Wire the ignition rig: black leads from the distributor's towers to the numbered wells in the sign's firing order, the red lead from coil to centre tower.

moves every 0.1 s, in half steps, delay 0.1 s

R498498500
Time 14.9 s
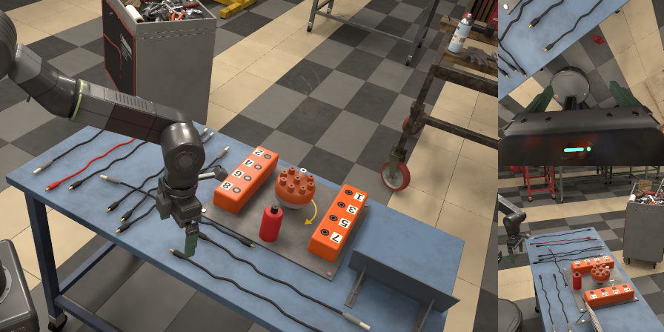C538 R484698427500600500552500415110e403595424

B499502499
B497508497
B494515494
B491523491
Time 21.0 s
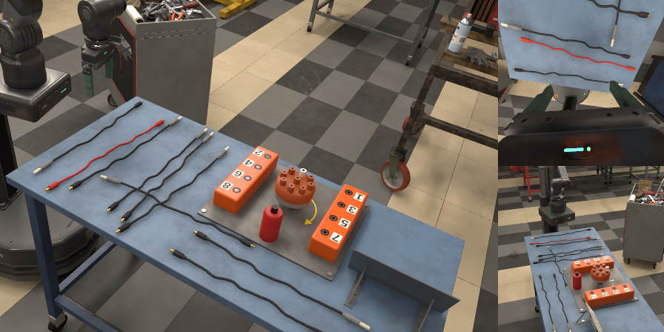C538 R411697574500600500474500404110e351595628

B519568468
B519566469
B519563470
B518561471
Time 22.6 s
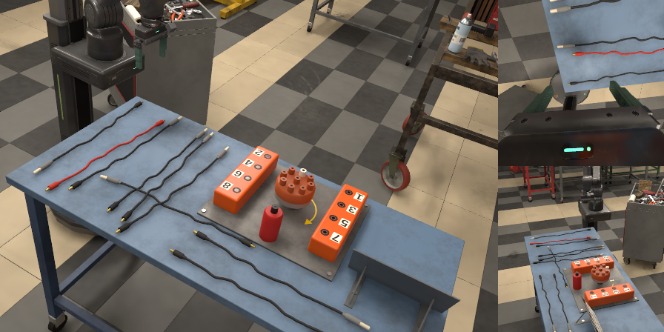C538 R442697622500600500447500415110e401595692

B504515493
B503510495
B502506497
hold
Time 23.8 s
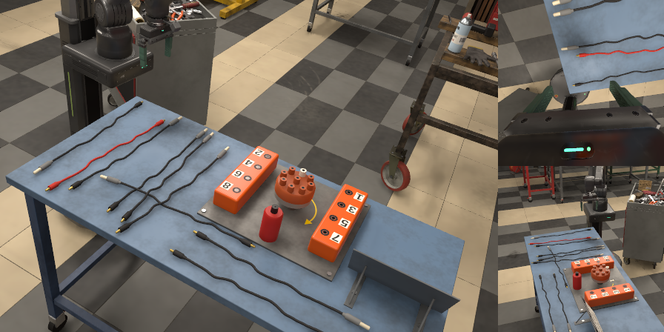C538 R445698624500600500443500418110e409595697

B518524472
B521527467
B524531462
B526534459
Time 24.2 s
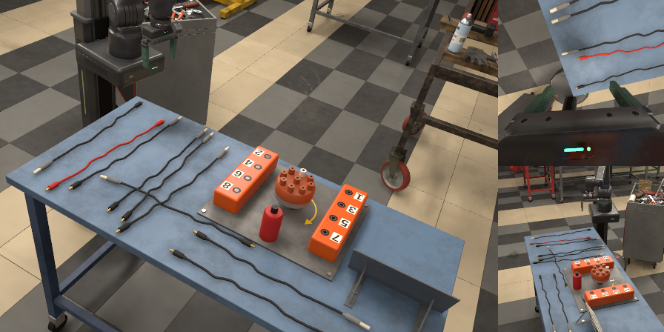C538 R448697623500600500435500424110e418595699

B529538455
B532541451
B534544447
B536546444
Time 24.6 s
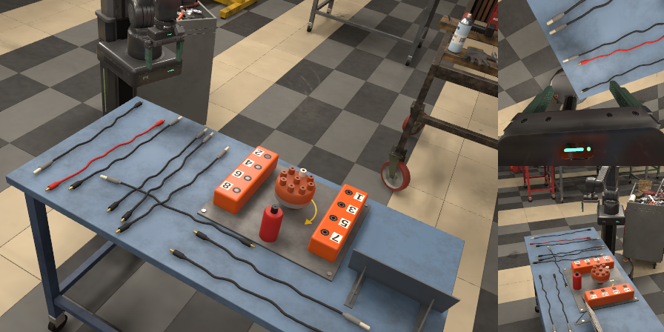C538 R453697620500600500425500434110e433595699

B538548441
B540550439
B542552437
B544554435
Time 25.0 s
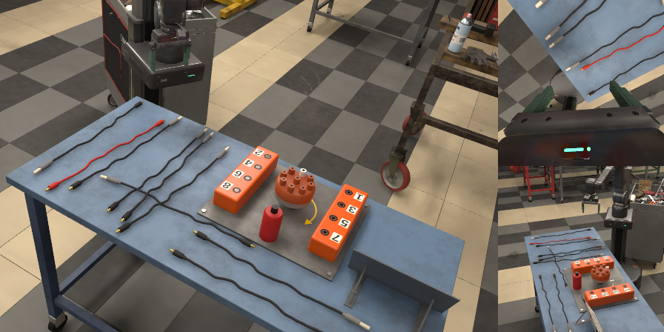C538 R458697615500600500414500449110e453595697

B545555433
B545555431
B545556430
B546557430
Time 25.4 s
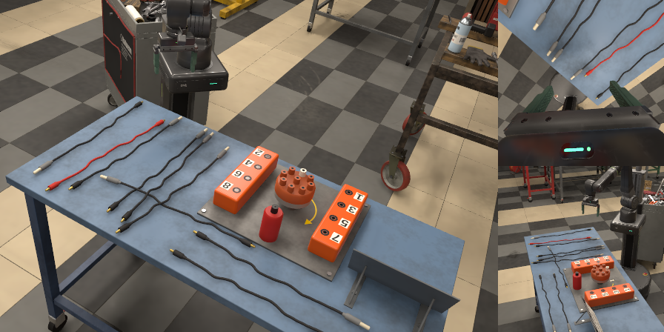C538 R463697608500600500405500468110e474595689

B547557431
B546557431
B545556431
B545555431
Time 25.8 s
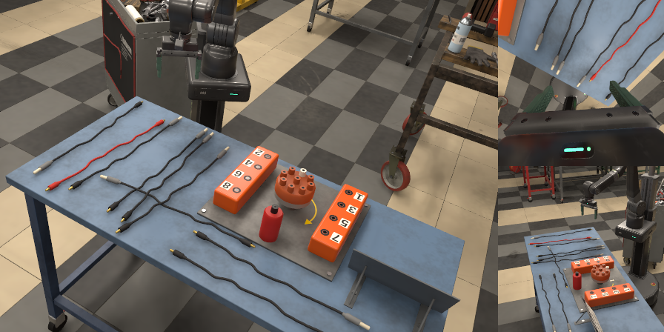C538 R466697600500600500401500488110e495595677

B545554433
B543553435
B541552437
B539550439
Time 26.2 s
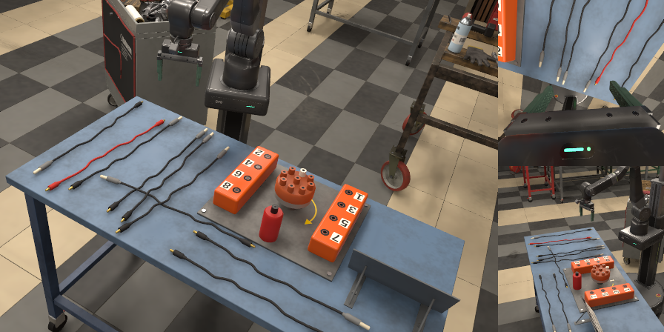C538 R468697592500600500400500509110e511595662

B538548442
B536545445
B534543448
B531540452
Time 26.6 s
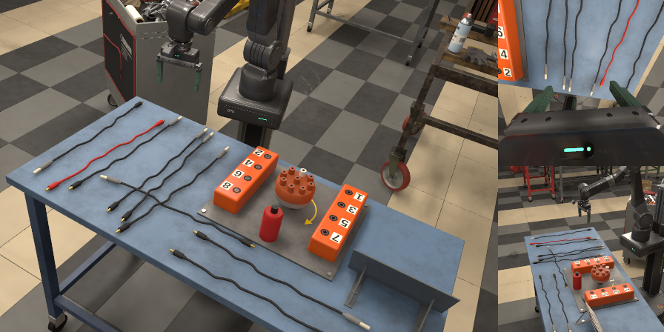C538 R468697585500600500404500526110e523595646

B528537456
B526533460
B523530464
B520527468
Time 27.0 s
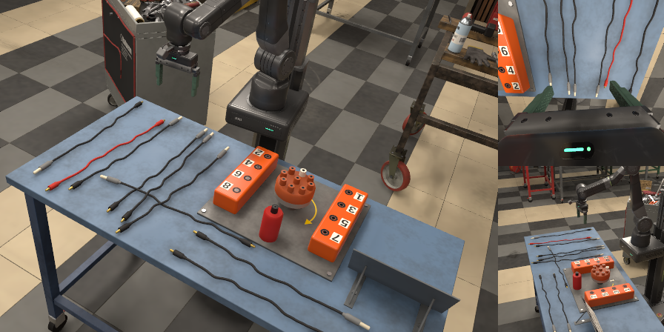C538 R467697580500600500408500539110e530595632

B517523473
B514519477
B511515482
B508510487
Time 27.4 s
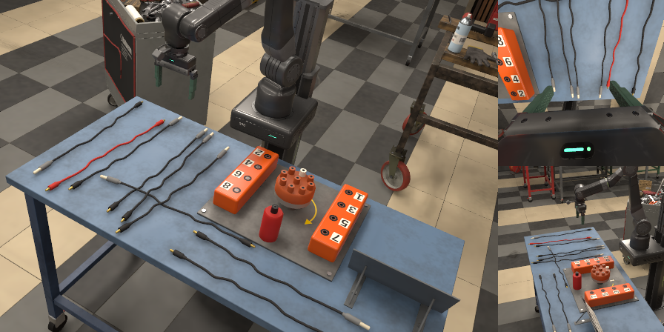C538 R466698577500600500411500546110e533595623

B505506493
hold
hold
hold
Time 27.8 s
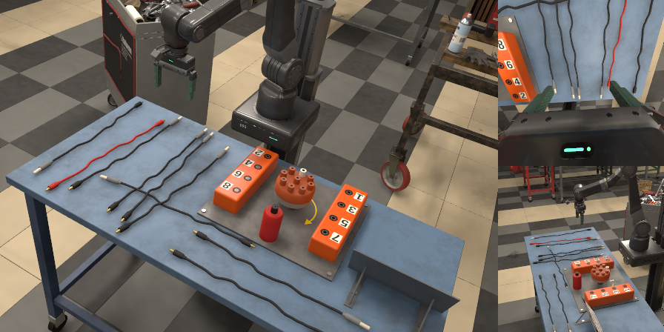C538 R466697577500600500412500548110e534595621

hold
hold
R505504475504490498500
R508508447507480493490
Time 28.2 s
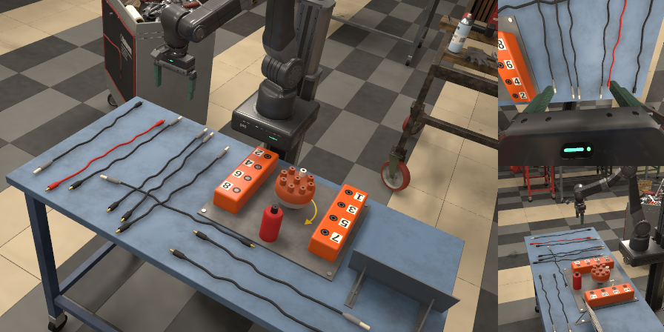C538 R466697576500600500412500547110e534595621

R510516416513470488500
R512518398515462488460
R515522389515458488460
R516522387513456490460
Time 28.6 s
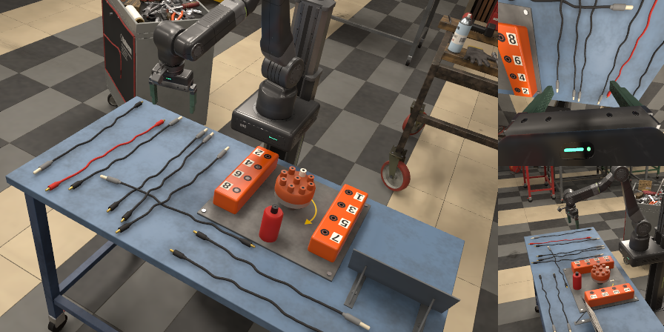C538 R468701557507599511403504524100e528600607

R516522385513456492460
R516522387511456493476
R516524387509456495500
R514526387508456497500
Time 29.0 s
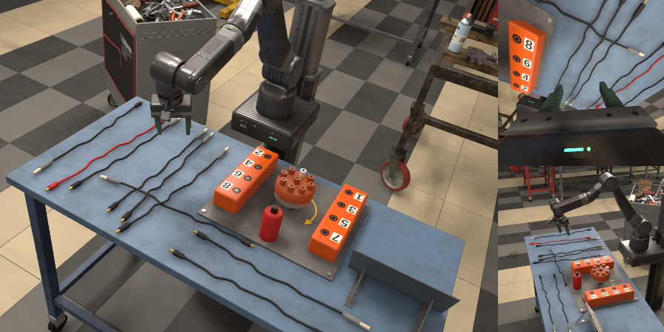C538 R471706531507597524401510491060e523613585

R516528387506456499500
R516528389504456501500
R518532389502456504500
R519538391503454506500
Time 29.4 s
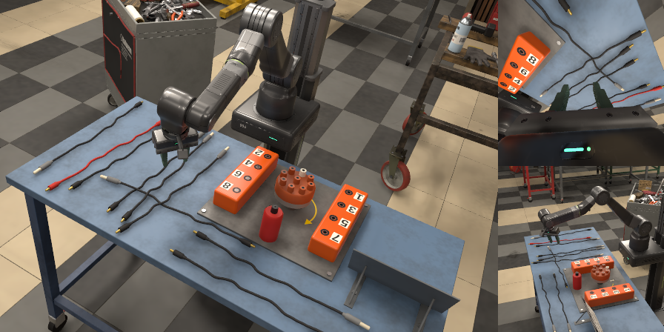C538 R475713506498595530410511459046e524629566

R519546393501454508500
R519554395497456508500
R518564401495456511500
R519572407495456511500
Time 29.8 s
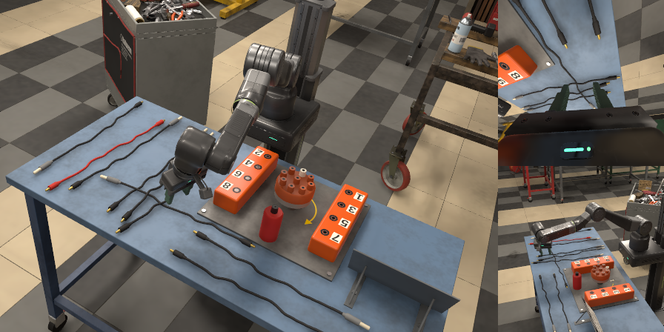C538 R479724482483595527429507430046e529650549

R518578421495462511500
R515580442497470508500
R508568467497482506500
R504554485497492504500
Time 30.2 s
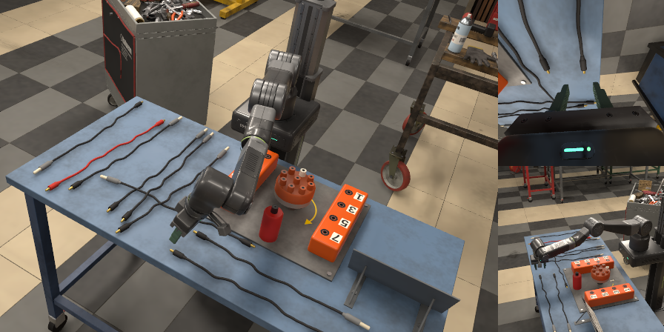C538 R483741466470593520449502414046e534671540

R502528498
hold
hold
hold
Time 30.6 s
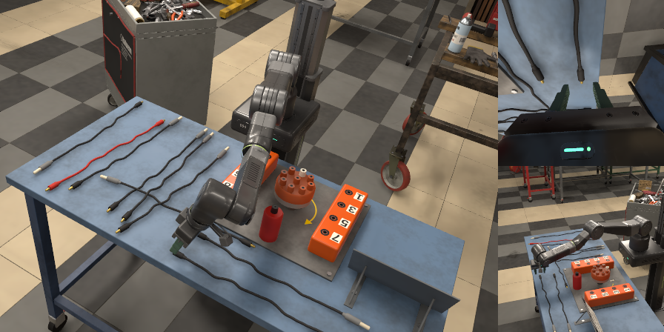C538 R484746465469593518451500413046e535675539

hold
R499498504
R499496506500498500500
hold
hold
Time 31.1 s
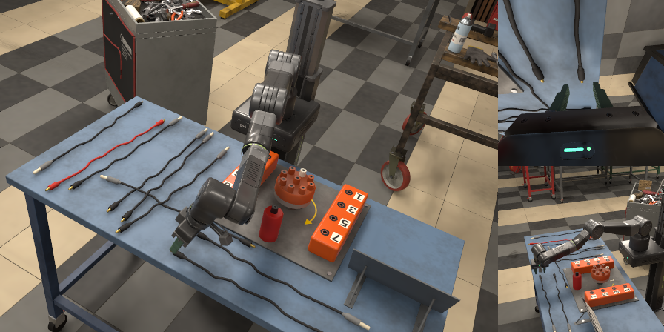C538 R484746465468593517451500413046e535674539

hold
R500516502500500500491
R500534500500498500482
R500542500500496500500
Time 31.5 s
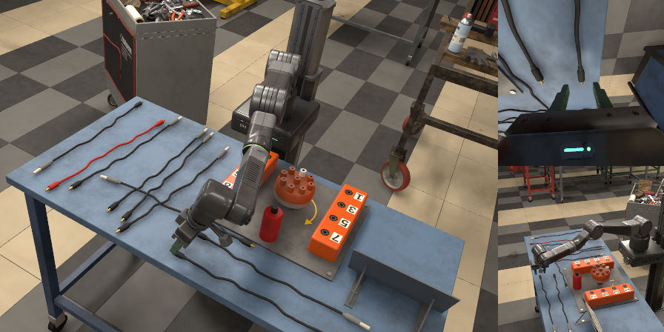C538 R484749465468593518451500413044e535675539

R500536500
R500528502
R500518502
R500508502
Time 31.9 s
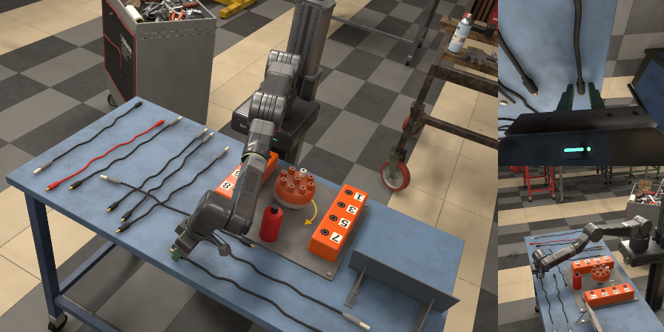C538 R484756464468593517453500412028e535680538

R500504502500500500472
hold
hold
hold
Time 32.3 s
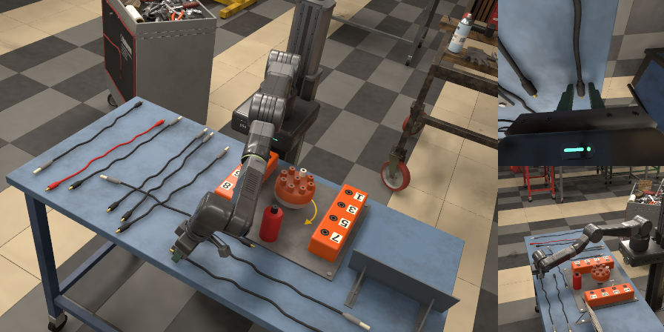C538 R484757464468593517453500412026e535681538

hold
hold
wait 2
R491478509
R480452515
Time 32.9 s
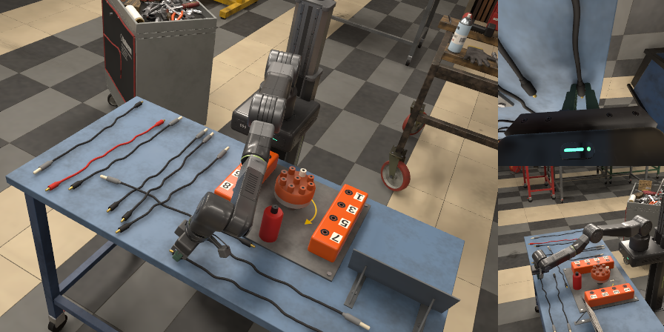C538 R484757464468593517453500412014e535681538

R457430524
R438424534
R424418540
R422416540
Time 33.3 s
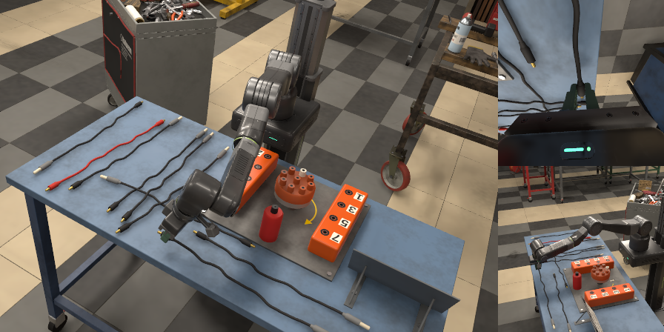C538 R473742469468593517453500412014e531671541

R424414538
R426412539500502500500
R435408542496510500500
R445406547492522503500
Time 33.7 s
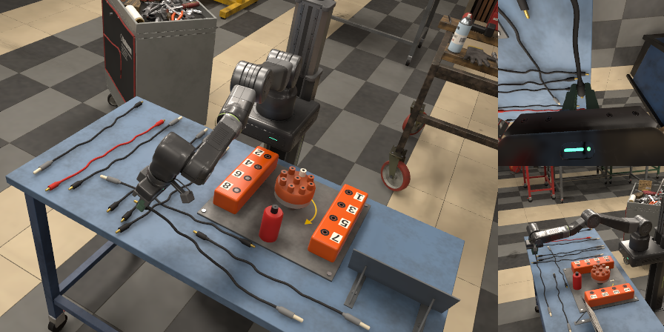C538 R456723477469593517451500413014e522663546

R458404554487536506500
R471406558483548508500
R487412558481556508500
R497422557479562509500
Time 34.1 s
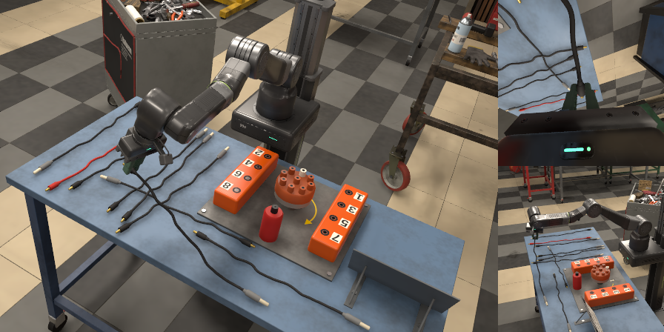C538 R447703489469594516428488432014e517649554

R505432558479564509500
R511438557479564509500
R515442559479564509500
R518444562479564507500
